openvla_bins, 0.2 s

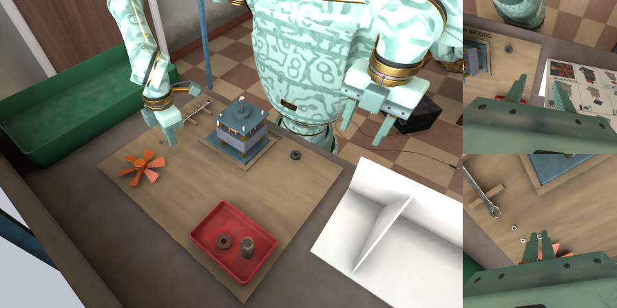R -158 -39 702, 3 65 76, 58 61 -55, 9. L 245 -44 504, 3 65 76, 76 48 -44, 52. Base. Camera 1375, -3 -65 -76

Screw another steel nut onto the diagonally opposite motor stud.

148 110 119 127 122 121 0 128 128 128 128 128 128 121 128 128 128
